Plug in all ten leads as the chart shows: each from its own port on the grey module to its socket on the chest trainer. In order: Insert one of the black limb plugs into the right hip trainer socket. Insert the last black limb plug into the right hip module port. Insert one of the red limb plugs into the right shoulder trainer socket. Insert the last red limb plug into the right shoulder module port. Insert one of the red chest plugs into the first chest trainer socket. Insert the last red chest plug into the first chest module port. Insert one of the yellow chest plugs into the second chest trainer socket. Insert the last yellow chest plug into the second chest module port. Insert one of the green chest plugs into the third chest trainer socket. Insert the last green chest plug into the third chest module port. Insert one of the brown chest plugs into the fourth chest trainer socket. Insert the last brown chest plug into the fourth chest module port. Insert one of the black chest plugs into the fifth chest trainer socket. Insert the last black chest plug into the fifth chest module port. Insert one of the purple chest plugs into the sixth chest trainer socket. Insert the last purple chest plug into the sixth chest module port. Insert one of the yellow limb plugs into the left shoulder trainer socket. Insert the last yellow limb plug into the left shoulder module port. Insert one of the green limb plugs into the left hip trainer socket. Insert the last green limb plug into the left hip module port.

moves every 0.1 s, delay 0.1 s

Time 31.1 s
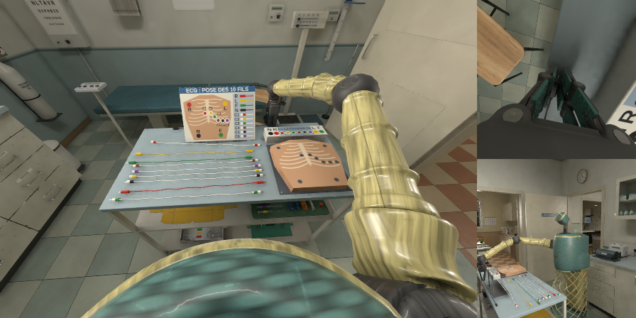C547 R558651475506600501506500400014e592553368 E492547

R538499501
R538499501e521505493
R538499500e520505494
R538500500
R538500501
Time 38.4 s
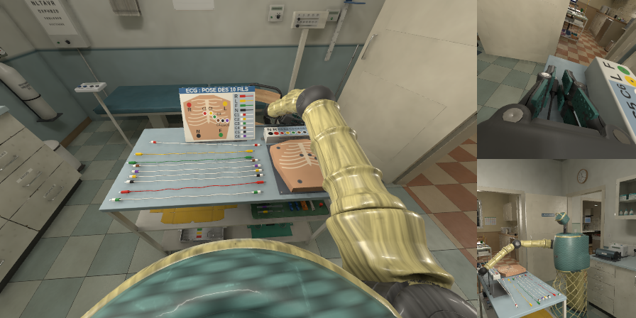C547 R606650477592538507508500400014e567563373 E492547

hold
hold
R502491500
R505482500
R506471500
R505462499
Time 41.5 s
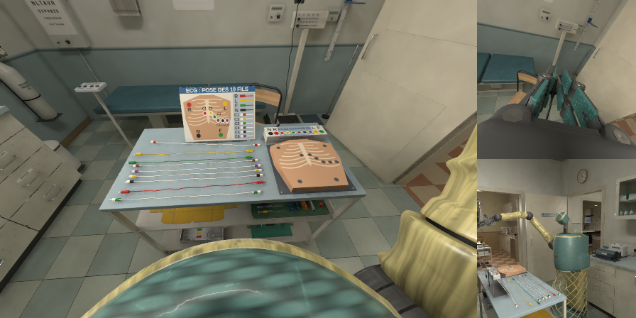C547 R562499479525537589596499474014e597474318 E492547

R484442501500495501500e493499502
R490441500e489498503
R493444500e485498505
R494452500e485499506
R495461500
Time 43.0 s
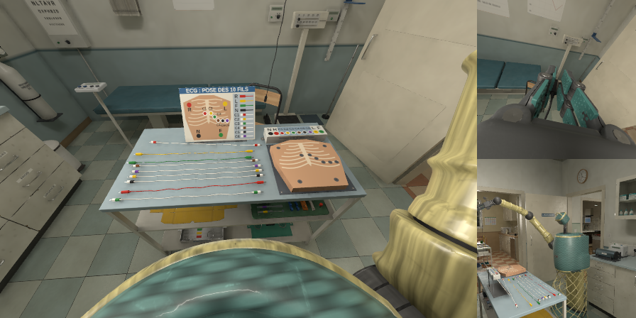C547 R554456480518537591598500480014e586473322 E492547

R496499496500499500500
R492499493
R489499490500498500500
R485499486500497500500
R482499482499497500500
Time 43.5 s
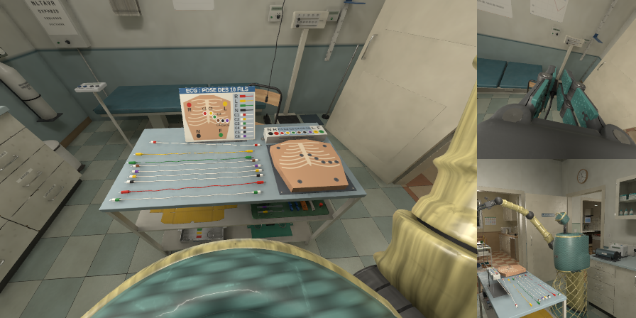C547 R551456477517537591598500482014e587471319 E492547

R479499479499497500500e506493487
R475499476500496500500
R472499473500495500500
R468498469500494500500
R464498465499494500500
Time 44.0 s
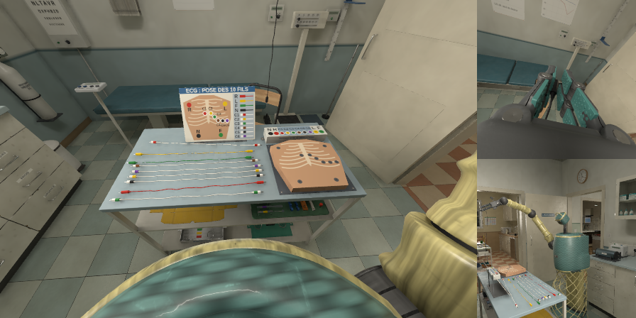C547 R539457465511537592599500489014e590466310 E492547

R461499463499493501500e505491480
R457499460499492501500e505491480
R454499456499492500500e503490478
R450498451500491500500e501489477
R446498448500491500500e499490477
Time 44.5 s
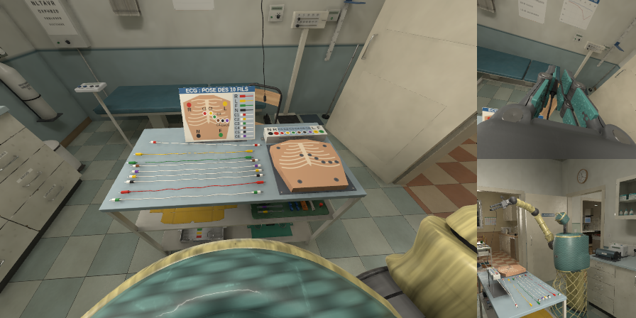C547 R515456441497537593600500503014e592460298 E492547

R443499446499490500500e503495486
R442500446499490500500e514507507
R444501448499490500500e516513520
R448503451499490501500e510513522
R450507452500491501500e502507512
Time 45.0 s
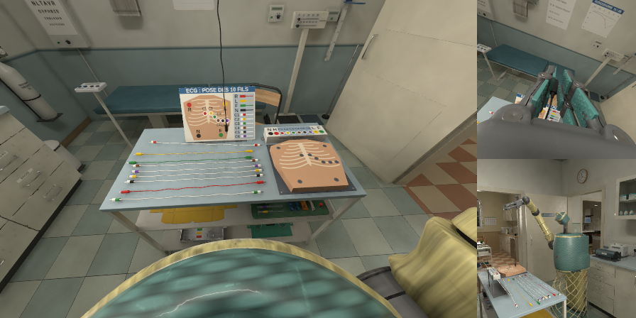C547 R484457411481538591598500521014e595460295 E492547

R451513453500491500500e497504510
R454521457500492500500e496505513
R459528463499493500500e494502508
R463531468499493500500e491498502
R466531468500494500500e490497500
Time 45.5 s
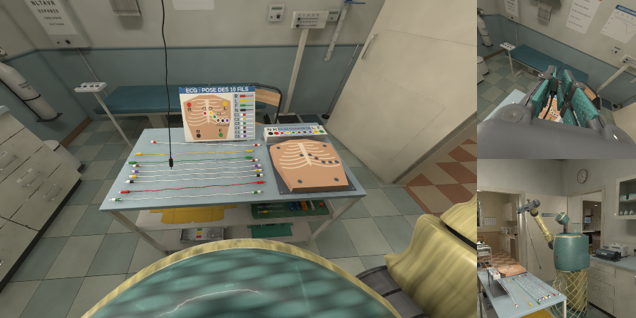C547 R461468387468537587594500535014e594462300 E492547

R469532471500494500500
R473533476499495500500
R478533480499496500500e490498502
R481531482500496500500e491500504
R484527485500497500500e492500503
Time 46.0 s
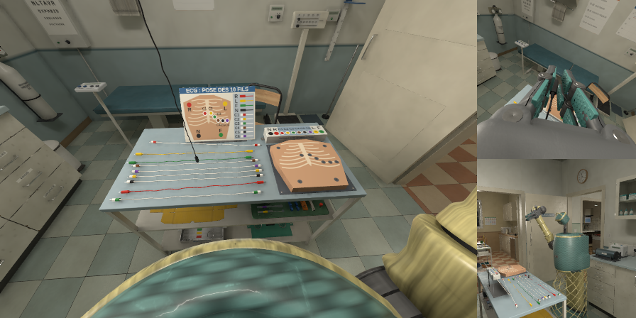C547 R446485373460537584590500543014e588460300 E492547

R488523489500498500500e493500502
R492516493
R495509496499499500500
hold
hold
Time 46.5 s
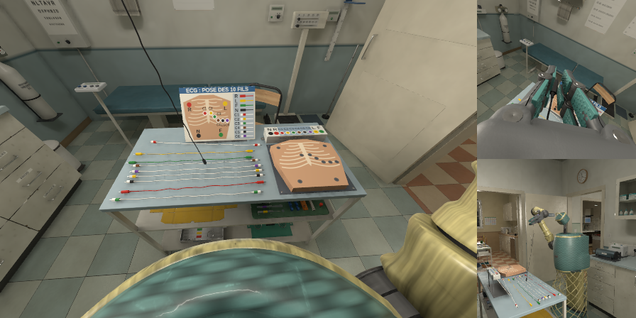C547 R442494369458538582589500546014e584459301 E492547

R500500499
hold
hold
hold
hold
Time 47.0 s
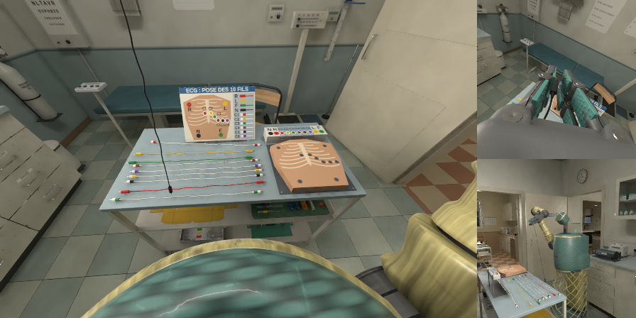C547 R442495368458538582589500546014e584459301 E492547

hold
R500502501
R502505502
R504511505500501500500
R506516507499502499500e498498498
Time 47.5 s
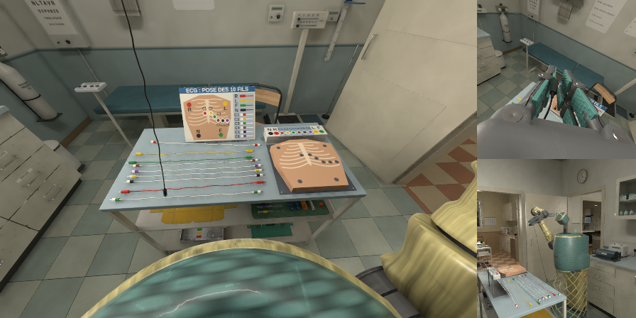C547 R442496369458538582589500546014e585460301 E492547

R507520508498503499500e497497497
R509524508497503499500e497497497
R512529510497504498500e497498496
R516532511497504498500e496497494
R517535511496505498500e495495492
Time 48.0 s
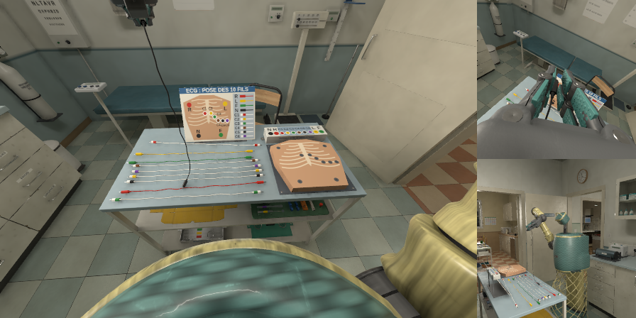C547 R447508374463542583591500541014e584459300 E492547

R519538510495505498500e493494491
R522540510495506498500e492493489
R526543510494507498500e489492487
R528544509493507498500e486491485
R530546507493507498500e483491483
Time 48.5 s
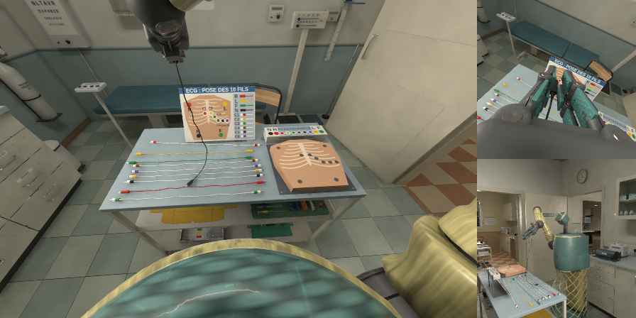C547 R460532381474551582595501530014e580456295 E492547

R533547505492508497500e479490480
R536547504491509497500e474489478
R538546501490509498500e469489477
R537544498489509498500e467490477
R537540497489510498500e464492478
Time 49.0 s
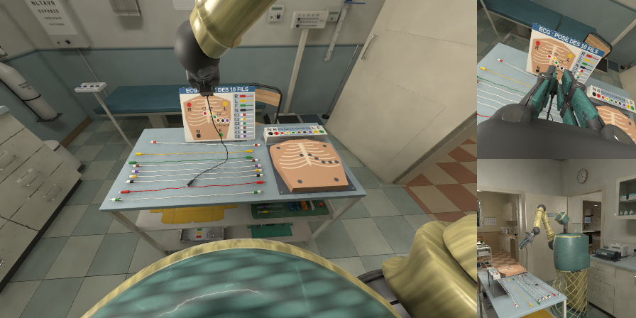C547 R480557383488564576599501515014e568450284 E492547

R537538495489510498500e463495480
R538537493489510499500e465497484
R537534492489510500500e472499491
R535530491489510500500e481501498
R533529490488511500500e491502504
